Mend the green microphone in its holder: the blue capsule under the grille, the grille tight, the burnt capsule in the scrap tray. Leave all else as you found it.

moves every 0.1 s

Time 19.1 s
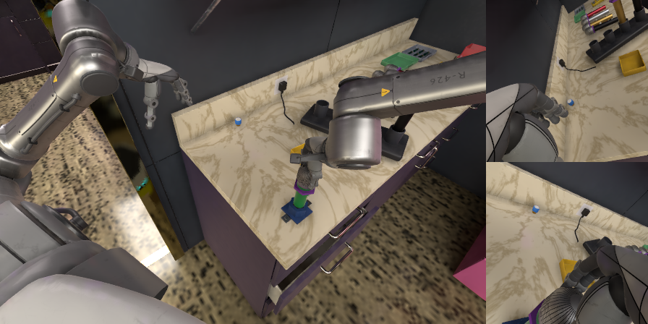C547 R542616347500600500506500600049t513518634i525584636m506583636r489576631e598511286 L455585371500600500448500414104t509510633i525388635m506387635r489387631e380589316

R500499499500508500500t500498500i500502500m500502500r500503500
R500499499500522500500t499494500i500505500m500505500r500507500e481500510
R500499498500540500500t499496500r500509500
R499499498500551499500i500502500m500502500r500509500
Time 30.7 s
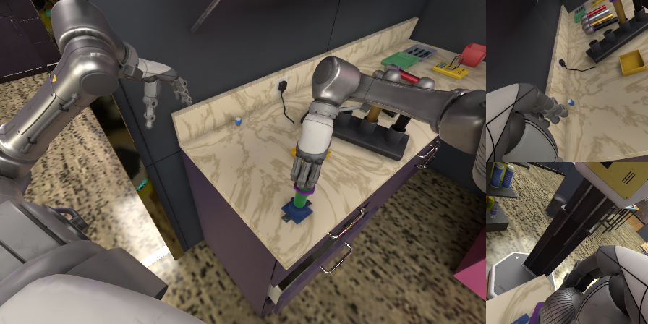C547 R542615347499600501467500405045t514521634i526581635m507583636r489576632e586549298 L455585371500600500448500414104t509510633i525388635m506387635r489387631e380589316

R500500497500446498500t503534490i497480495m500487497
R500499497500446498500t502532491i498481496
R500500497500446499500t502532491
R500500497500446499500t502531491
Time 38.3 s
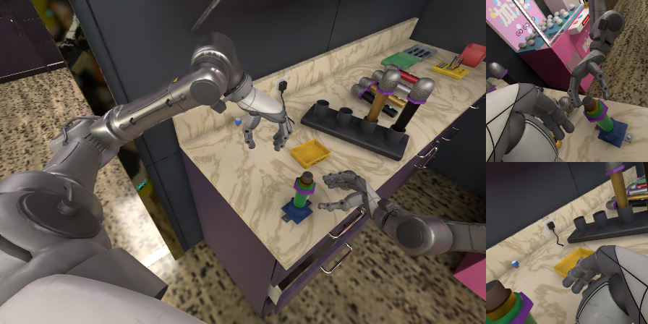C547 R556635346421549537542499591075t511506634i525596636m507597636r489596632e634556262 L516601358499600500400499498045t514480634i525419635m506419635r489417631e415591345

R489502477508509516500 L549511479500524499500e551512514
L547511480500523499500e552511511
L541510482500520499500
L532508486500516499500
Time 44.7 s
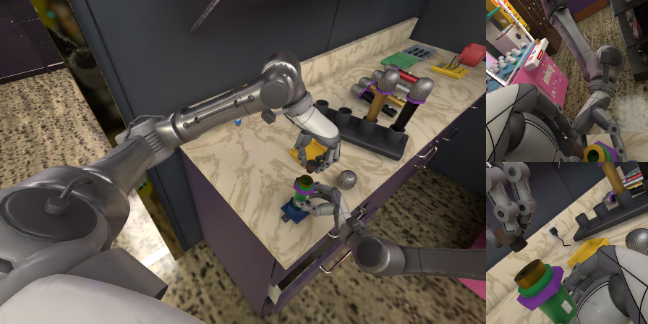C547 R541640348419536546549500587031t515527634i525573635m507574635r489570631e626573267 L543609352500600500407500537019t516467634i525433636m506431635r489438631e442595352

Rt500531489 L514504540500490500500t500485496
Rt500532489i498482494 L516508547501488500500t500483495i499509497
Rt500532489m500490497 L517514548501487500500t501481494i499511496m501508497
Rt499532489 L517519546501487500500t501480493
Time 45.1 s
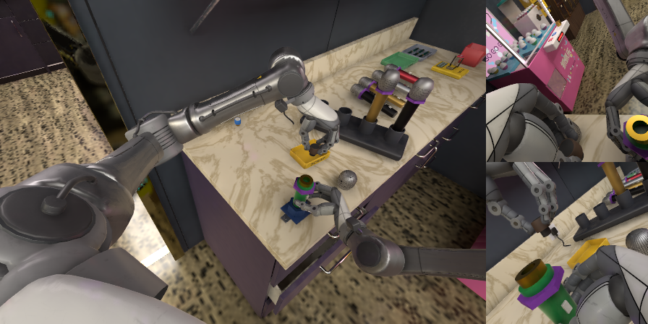C547 R541640347419536546549500587031t515527634i524573635m506574635r488570631e626573267 L549614372499600499402500520019t516467634i525433635m506431635r489438631e447593353

Rt499532489 L516525544501487499500t501481493
Rt499532489 L515529542502486499500t500481494
Rt499532489 L515533539502486500500t500481494
Rt499532489 L515534538502487500500t500481494
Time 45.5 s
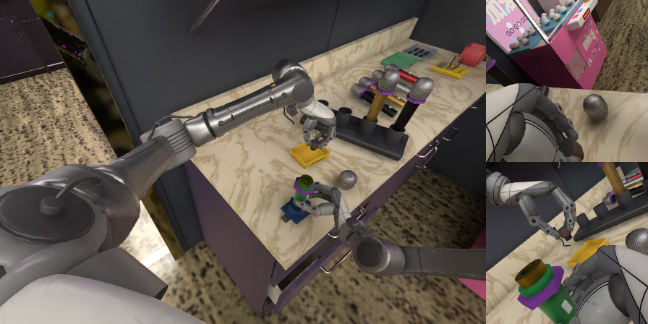C547 R541640347419536546549500587031t515527634i524573635m506574635r488570631e626572267 L556627390499600499400499501019t516467634i525433635m507431635r489438631e455596352

Rt499532489 L515535539502487500500t501481494
Rt499532489 L514533536501487500500t501481494
Rt499532489 L512527530501489499500t501481494
Rt499532489 L508520521502492499500t501481494
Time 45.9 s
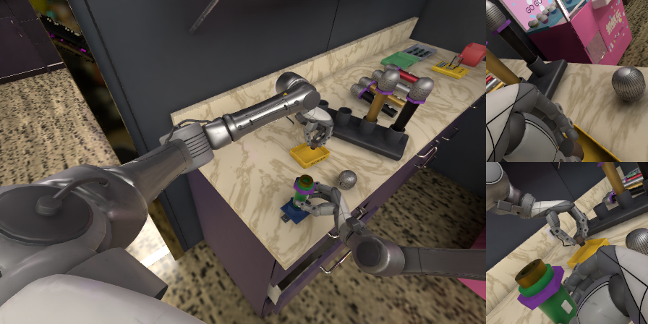C547 R541640347419536546549500587031t515527634i524573635m506574635r488570631e626572267 L561640405500600498401500484019t516467634i525433635m507431635r489438631e466597350

Rt499532489 L504510511t501481494
Rt498532489 Lt501481494
Rt498532489 Lt500485496i498508498m500507498
Rt498532489 Lt500487497i498507498m500506498
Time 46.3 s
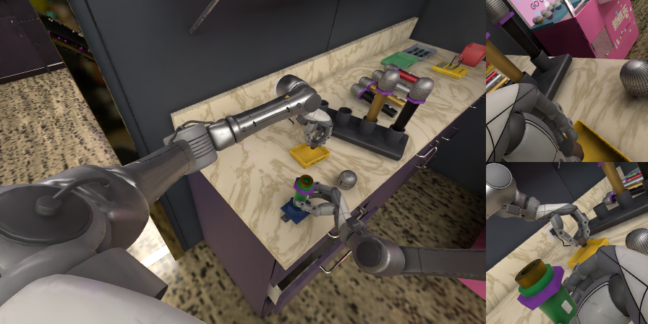C547 R541640347419536546549500587031t515527634i524573635m506574635r488570631e626572267 L562642407500600500402500482019t516467634i525433635m507431636r489438631e468597350

Rt498532489 L500502499t500487497
Rt498532489 L500510500t500487496
Rt498532489 L501517500t500487496
Rt498532489 L501518500t500487496
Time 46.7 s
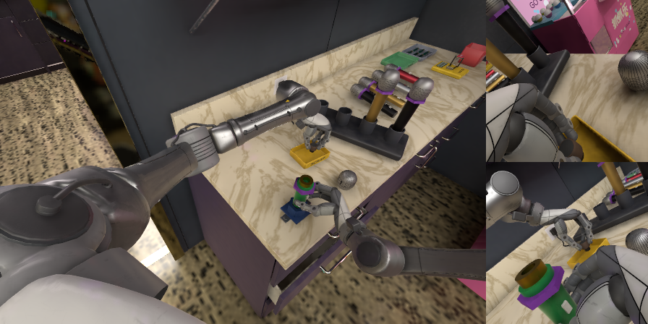C547 R541640347419536546549500587031t515527634i524573635m506574635r488570631e626573267 L563647407500600500402500482020t516467634i525433635m507431636r489438631e469598349

Rt498532489 L500515499t500487496
Rt498532489 L499511498t500487496
Rt498532489 L499506498t500487497
Rt498532489 L499502499t500487497
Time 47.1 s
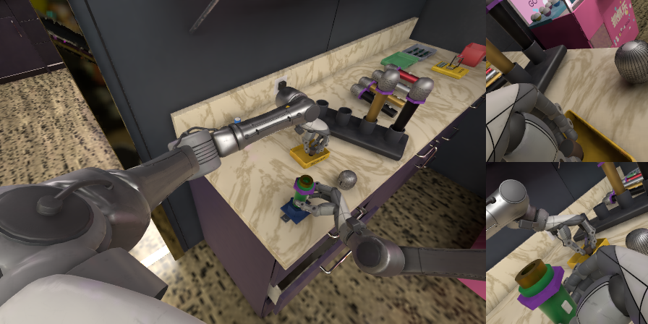C547 R541640347419536546549500587031t515527634i524573635m506574635r488570631e626572267 L563651407500600500402500482020t516468634i525433635m507431636r489438631e471600348

Rt497532489 L499501499t501485496
Rt497532489 Lt501482494i499509497m499507497
Rt497532489 Lt501480494i499510497m499508497
Rt497532489 Lt501487496i499507498m500505498
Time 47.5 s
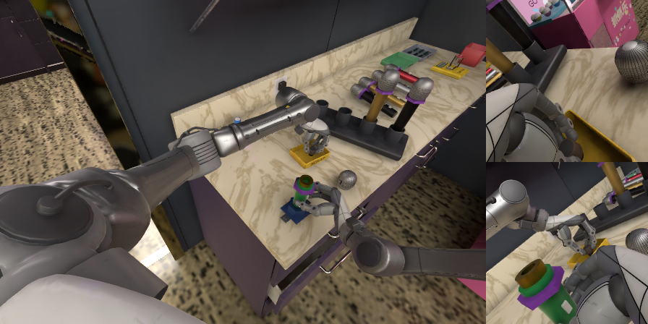C547 R541640347419536546549500587031t515527634i524573635m506574635r488570631e626573267 L563651407500600500402500482019t516467634i525433635m506431635r489438631e471600348

Rt497531489 Lt500497500i499501500m501501500
Rt497531489 Lt500501500i500499500m501499500
Rt497532489 Lt500501500i500499500r500499500
Rt497532489 Li500499500m500499500r500498500
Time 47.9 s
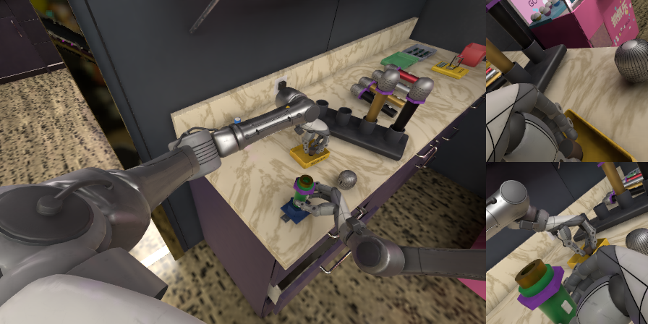C547 R541640347419536546549500587031t515527634i524573635m506573635r488570631e626573267 L562652407500600500402500482023t515470634i525431635m507430636r489437631e471600348

Rt497532489 Lt500501500i500499500m500499500r500498500
Rt497532489 L499495498t499503500i500496500m500496500r500496500
Rt497532489 L499485498t499507500i500492500m500493500r500490500
Rt496532489 L495477501501499500500t499508500i500490500m500492500r500485500
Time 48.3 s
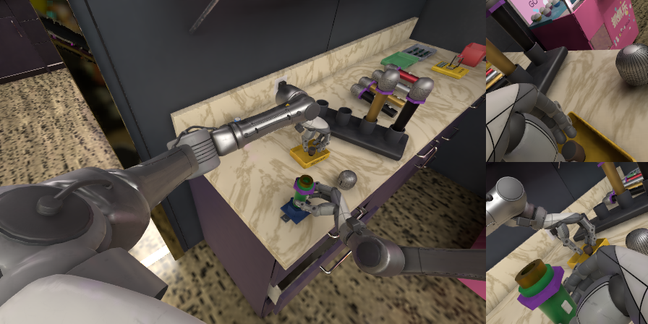C547 R541640347419536546549500587031t515527634i524573635m506573635r488570631e626572267 L562648407500600500402500482034t514474634i525425636m507424636r489429631e470599348

Rt496532489 L483474510503498501500i500493500
Rt496532489 L469479519505496501500
Rt496532489 L460488525506495501500
Rt496532489 L457496527507495502500m499500500
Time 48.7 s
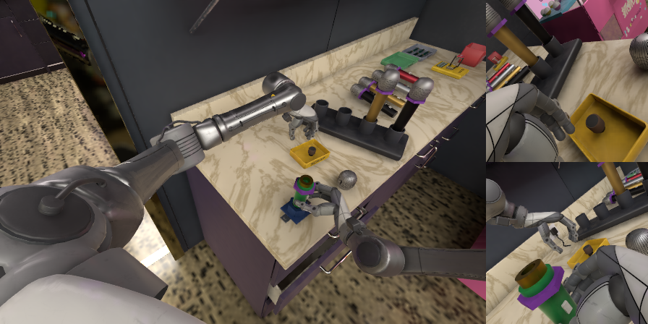C547 R541640347419536546549500587031t515527634i524573635m506573635r488570631e626572267 L549641416498600508403500476042t514478634i525420636m507420636r489420631e461598351

Rt496532489 L457499527507496502500
Rt496532489 L457501526507496502500
Rt496532489 L457501527507495502500
Rt496532489 L457501528507495502500
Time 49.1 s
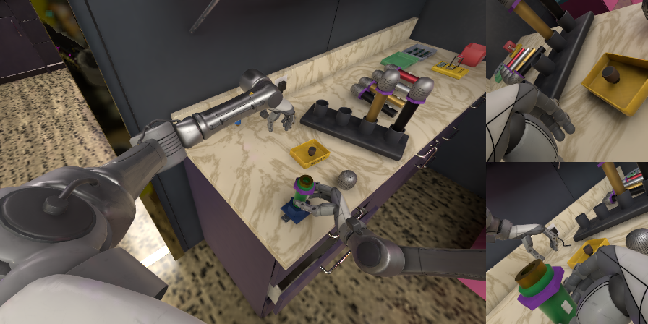C547 R541640347419536546549500587031t515527634i524573635m506573635r488570631e626572267 L530642429494598518405500470042t514479634i525420636m506420636r489420631e449597351

Rt496532489 L457500528506495502500
Rt496532489 L457501527506495502500
Rt495532489 L457501527507495503500
Rt495532489 L457500527507495503500
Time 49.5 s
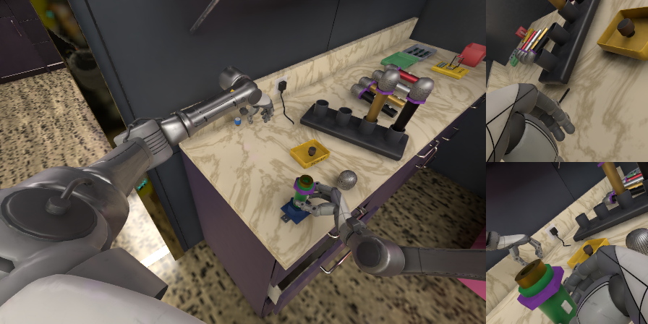C547 R541640347419536546549500587031t515527634i524573635m506573635r488570631e627572267 L511643441490596526407500463042t514479634i525420636m506420636r489420631e441596351

Rt495532489 L458500527507496503500
Rt495532489 L460500525506496503500
Rt495532489 L467500520505496502500
Rt495532489 L476499515504497502500
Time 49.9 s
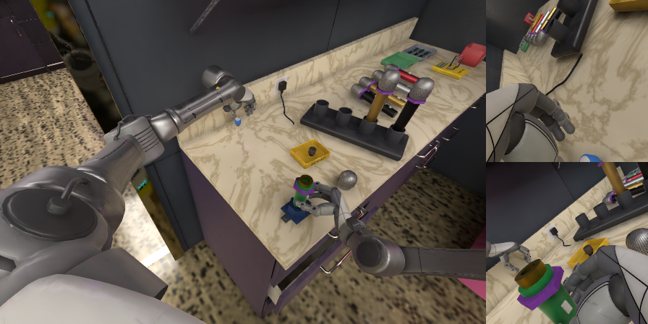C547 R541640347419536546549500587031t515527634i524573635m506573635r488570631e627572267 L495643452485593532409500457042t514479634i525420636m506420636r489420631e436594351

Rt495532489 L488499507
Rt495532489
Rt495532489 L501498497501500500500
Rt495532489
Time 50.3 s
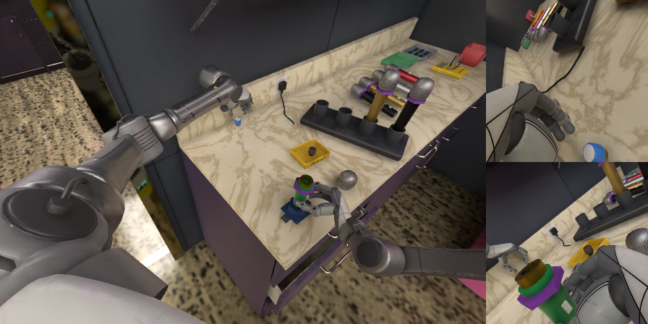C547 R541640347419536546549500587031t515527634i524573635m506573635r488570631e626572267 L493643453484593534410500457042t514479634i525420636m506420636r489420631e435593351

Rt495532489i499482495 L500499498
Rt494532489 L500502498t500499500i500501500m500501500
Rt494531489 L500510497r500501500
Rt494531490i498483495m500491497 L499517496
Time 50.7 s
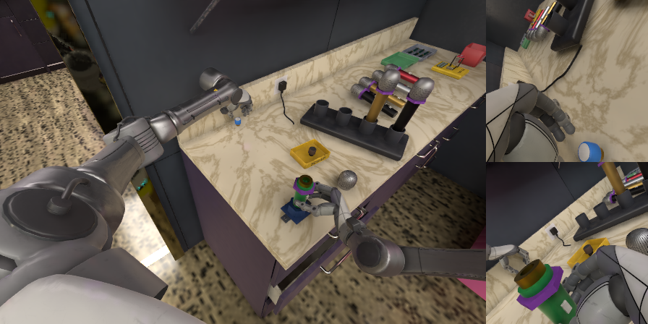C547 R541640347419536546549500587031t515526634i526573636m507573635r488570631e627573267 L493646453484593534410500457041t514478634i525421635m506421636r489420631e436594350

Rt494530490r501496499 L499518496
Rt494529490i498484495 L499515497
Rt494529490 L500510498
Rt494529490 L500506498
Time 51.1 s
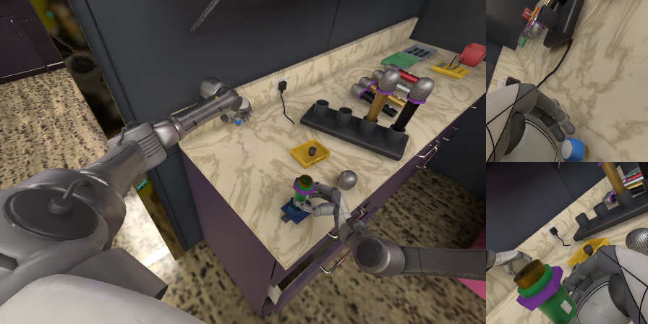C547 R541640347419536546549500587031t515526634i526573635m507573635r489570631e627572267 L493653453484593534410500457040t514478634i525421635m506421636r489421631e437597349

Rt494531489i498483495
Rt494532489
Rt494533488i498482494
Rt494532489
Rt494532489
Rt494532489
Rt494532489
Rt494532489
Rt494532489
Rt494532489
Rt494532489
Rt495532489 Lt500498500i500501500m500501500r500501500
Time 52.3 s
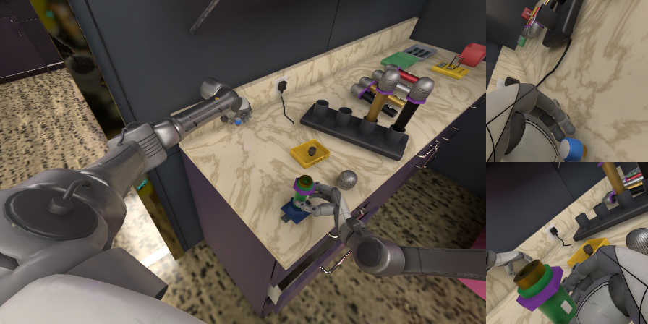C547 R541640347419536546549500587031t515526634i526572635m507573635r489570631e627572267 L493653453484593534410500457040t514478634i525421635m506421636r489421631e437597349

Rt495532489 L501498498t501495500i500505500m500505500r500504500
Rt495532489 L501497498500499500500t501492500i500508500m500508500r500508500
Rt495532489 Lt502490500i500510500m500510500r500510500
Rt495532489 L500498498500500500500t501495500i500506500m500506500r500505500
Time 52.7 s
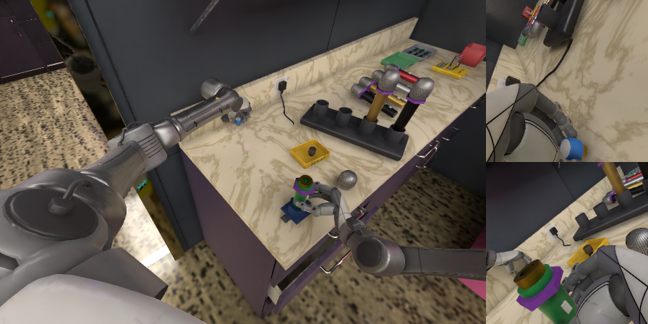C547 R541640347419536546549500587031t515526634i526572635m507573635r489570631e627572267 L493653453484593534410500456023t515469635i525430636m506430636r489430631e437597349

Rt495532489 Lt501496500i500505500m500505500r500505500
Rt495532489 Lt500495498i499503499m500501499r500505500
Rt495532489 Lt501488496i499507497m500502498
Rt495532489 Lt502481494i498510497m500504498
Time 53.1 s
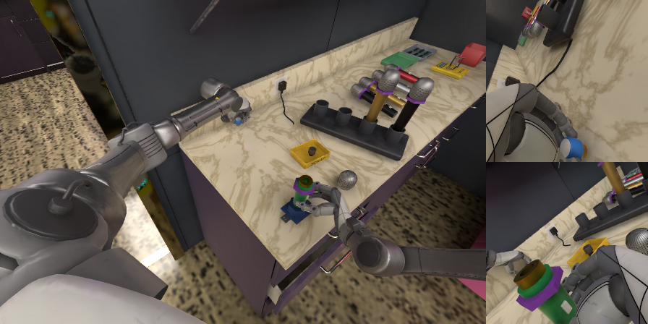C547 R541640347419536546549500587031t515526634i526572635m507573635r489570631e626572267 L493653453484593533410500456021t516468634i525430635m506432635r489435631e437597349

Rt495532489 L501491497500501500500t501483495i499511497
Rt495532489 L503480495500503500500t501484495m500505498r500501500
Rt495532489 L513472488501507500500t501484495i499513496m500506498
Rt495532489i497482494 L526470477500511500500t501484495
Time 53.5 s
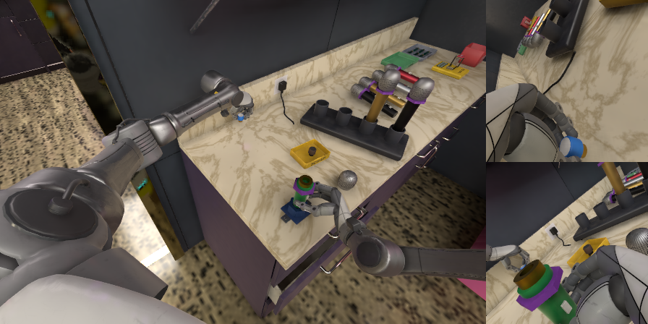C547 R541640347419536546549500587031t515526634i526572635m507573635r489570631e627572267 L497645450486593535407500463019t516467634i526430636m506432635r489436631e435596350

Rt495532489 L535472469500513500500t501484495
Rt495532489 L538476466500514500500t501484495m500505498
Rt495533489 L538479464499514500500t501484495
Rt495533489 L538479462499515500500t501484495
